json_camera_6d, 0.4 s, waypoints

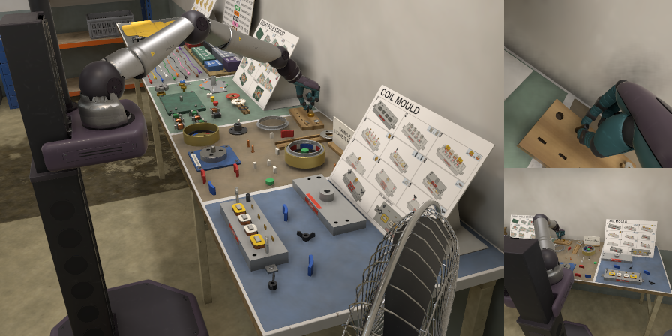R 208 -229 1871, 7 88 47, 95 -21 25, 0, tips 15 38 124, 16 57 125, 6 44 71, -10 40 63, -21 39 57. Base. Camera 706, -4 -89 -46
{"arm": {"position": [0.208, -0.229, 1.871], "rotation": [-0.319, -0.424, 0.847, 0.945, -0.208, 0.251], "gripper": 0.000, "thumb": [0.015, 0.038, 0.124], "index": [0.016, 0.057, 0.125], "middle": [0.006, 0.044, 0.071], "ring": [-0.010, 0.040, 0.063], "little": [-0.021, 0.039, 0.057]}, "base": [0.000, 0.000, 0.000]}

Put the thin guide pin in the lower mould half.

{"arm": {"position": [0.207, -0.241, 1.865], "rotation": [-0.319, -0.424, 0.847, 0.945, -0.208, 0.251], "gripper": 0.000, "thumb": [0.017, 0.053, 0.118], "index": [0.019, 0.042, 0.119], "middle": [0.007, 0.044, 0.067], "ring": [-0.010, 0.040, 0.059], "little": [-0.021, 0.039, 0.054]}, "base": [0.000, 0.000, 0.000]}
